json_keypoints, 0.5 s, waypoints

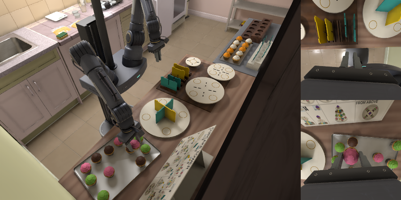R 549 -430 159, 17 0 -98, 0 -100 0, 49. L 305 138 223, 18 -2 -98, -12 -99 0, 13. Base. Camera 920 -751 988, -42 53 -73, 81 58 -4
{"right": {"points": [527.8, -429.7, 276.9, 548.7, -395.2, 158.6, 548.7, -464.5, 158.7]}, "left": {"points": [283.7, 141.3, 341.3, 303.3, 122.0, 223.3, 307.3, 154.8, 223.2]}, "base": [0.0, 0.0, 0.000]}

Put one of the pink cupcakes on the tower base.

{"right": {"points": [545.5, -308.4, 307.7, 566.2, -273.9, 189.5, 566.3, -343.0, 189.5]}, "left": {"points": [283.8, 141.8, 341.3, 303.3, 122.4, 223.3, 307.3, 155.2, 223.2]}, "base": [-0.1, 0.0, 0.000]}
